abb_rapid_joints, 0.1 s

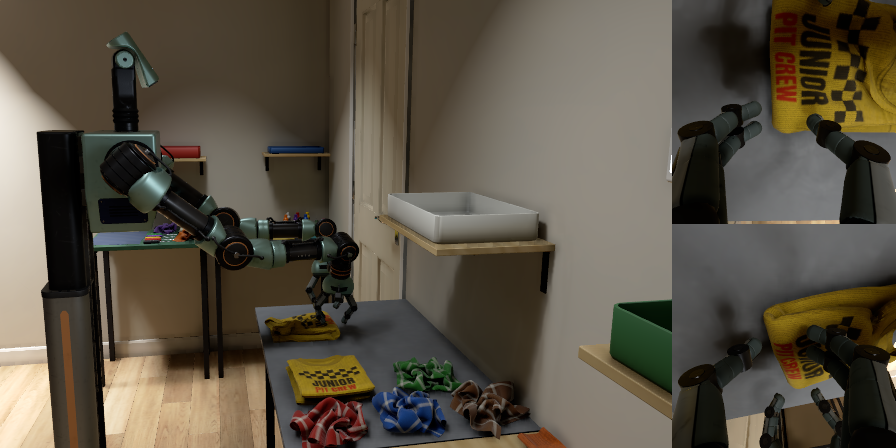R joints 43 -12 47 7 -91 -160, 609 -56 826, -5 27 -96, -98 19 10, 46, tips 0 -32 146, 12 31 147, -12 31 147. L joints 44 -11 46 7 -91 4, 618 76 826, -4 -25 -97, -100 6 3, 46, tips 0 32 145, 12 -31 147, -12 -31 147. Torso joints 739. Base. Camera 193 -1682 1413, 25 95 -18, 97 -25 1
T_ROB_R: MoveAbsJ [42.8,-12.3,47.3,6.9,-90.9,-159.6], vmax, fine, tool0;
T_ROB_R: g_MoveTo 45.7;
T_ROB_R: Set_thumb [0.0,-31.8,145.6];
T_ROB_R: Set_index [11.5,30.9,146.8];
T_ROB_R: Set_middle [-11.5,30.9,146.6];
T_ROB_L: MoveAbsJ [44.2,-10.7,45.6,6.7,-90.6,4.2], vmax, fine, tool0;
T_ROB_L: g_MoveTo 45.8;
T_ROB_L: Set_thumb [0.0,32.2,145.4];
T_ROB_L: Set_index [11.5,-30.6,146.6];
T_ROB_L: Set_middle [-11.5,-30.9,146.8];
Set_torso [738.7];
Set_base [0.0,0.0,0.0];

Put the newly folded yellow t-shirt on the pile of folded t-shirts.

T_ROB_R: MoveAbsJ [46.0,-12.8,39.6,5.7,-86.9,-160.6], vmax, fine, tool0;
T_ROB_R: g_MoveTo 46.0;
T_ROB_R: Set_thumb [0.0,-32.0,145.6];
T_ROB_R: Set_index [11.5,31.1,146.8];
T_ROB_R: Set_middle [-11.5,31.3,146.6];
T_ROB_L: MoveAbsJ [47.2,-10.8,38.3,6.1,-86.9,4.4], vmax, fine, tool0;
T_ROB_L: g_MoveTo 46.1;
T_ROB_L: Set_thumb [0.0,32.4,145.4];
T_ROB_L: Set_index [11.5,-30.8,146.6];
T_ROB_L: Set_middle [-11.5,-31.1,146.8];
Set_base [0.1,0.0,0.0];
